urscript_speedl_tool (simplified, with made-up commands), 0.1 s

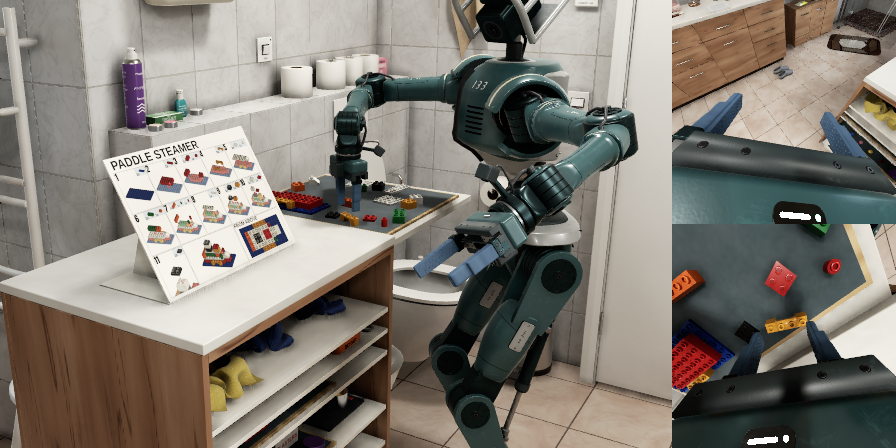R 31 569 1984, 0 100 1, 53 1 -85, 60. L 147 408 1065, -79 47 -38, -29 25 92, 110. Base. Camera 1506, 0 30 95, 100 0 0

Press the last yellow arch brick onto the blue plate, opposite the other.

right: speedl(in_tool([0.004, 0.001, 0.032, 0.00, 0.00, 0.00]), a=5)
right: rq_move(115)
left: speedl(in_tool([0.000, 0.000, 0.000, 0.00, 0.00, 0.00]), a=5)
left: rq_move(0)
set_base([0.000, 0.000, 0.00])
